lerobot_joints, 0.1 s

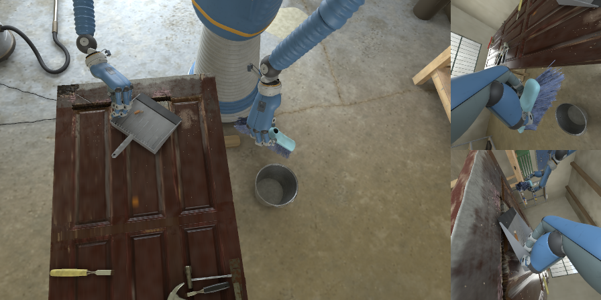R joints 72 33 79 71 -13 -25 -139, 815 -49 863, 58 36 -73, -22 93 28, 0, tips 26 62 196, 36 84 199, 8 87 200, -22 80 193. L joints 141 37 -4 129 41 46 -83, 506 548 945, -20 42 -88, -98 -11 16, 40, tips 27 -42 198, 37 -107 200, 7 -108 199, -22 -103 194. Torso joints 355. Camera 1078 650 2160, -30 -15 -94, -60 80 6
{"right_j1.pos": 72.5, "right_j2.pos": 32.8, "right_j3.pos": 78.6, "right_j4.pos": 70.6, "right_j5.pos": -13.3, "right_j6.pos": -25.3, "right_j7.pos": -139.4, "right_grip.pos": 0, "right_thumb_x.pos": 26.5, "right_thumb_y.pos": 61.7, "right_thumb_z.pos": 196.4, "right_index_x.pos": 36.1, "right_index_y.pos": 84.0, "right_index_z.pos": 198.7, "right_middle_x.pos": 7.7, "right_middle_y.pos": 86.6, "right_middle_z.pos": 199.6, "right_ring_x.pos": -22.1, "right_ring_y.pos": 80.0, "right_ring_z.pos": 192.7, "left_j1.pos": 140.5, "left_j2.pos": 36.8, "left_j3.pos": -3.8, "left_j4.pos": 129.1, "left_j5.pos": 41.5, "left_j6.pos": 45.5, "left_j7.pos": -83.3, "left_grip.pos": 26, "left_thumb_x.pos": 26.9, "left_thumb_y.pos": -41.7, "left_thumb_z.pos": 197.8, "left_index_x.pos": 37.1, "left_index_y.pos": -107.5, "left_index_z.pos": 199.7, "left_middle_x.pos": 7.3, "left_middle_y.pos": -108.2, "left_middle_z.pos": 199.0, "left_ring_x.pos": -21.6, "left_ring_y.pos": -102.9, "left_ring_z.pos": 193.8, "t1.pos": 354.8}

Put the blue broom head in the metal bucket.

{"right_j1.pos": 77.6, "right_j2.pos": 31.7, "right_j3.pos": 71.2, "right_j4.pos": 74.0, "right_j5.pos": -15.6, "right_j6.pos": -18.0, "right_j7.pos": -134.3, "right_grip.pos": 0, "right_thumb_x.pos": 28.3, "right_thumb_y.pos": 83.8, "right_thumb_z.pos": 188.4, "right_index_x.pos": 35.8, "right_index_y.pos": 69.7, "right_index_z.pos": 192.7, "right_middle_x.pos": 8.0, "right_middle_y.pos": 76.4, "right_middle_z.pos": 194.8, "right_ring_x.pos": -21.6, "right_ring_y.pos": 78.5, "right_ring_z.pos": 192.2, "left_j1.pos": 144.8, "left_j2.pos": 47.5, "left_j3.pos": -10.9, "left_j4.pos": 127.8, "left_j5.pos": 34.9, "left_j6.pos": 43.6, "left_j7.pos": -79.5, "left_grip.pos": 17, "left_thumb_x.pos": 29.1, "left_thumb_y.pos": -73.7, "left_thumb_z.pos": 188.8, "left_index_x.pos": 36.2, "left_index_y.pos": -86.0, "left_index_z.pos": 193.7, "left_middle_x.pos": 7.8, "left_middle_y.pos": -95.9, "left_middle_z.pos": 194.5, "left_ring_x.pos": -21.6, "left_ring_y.pos": -103.3, "left_ring_z.pos": 193.9, "t1.pos": 355.2}
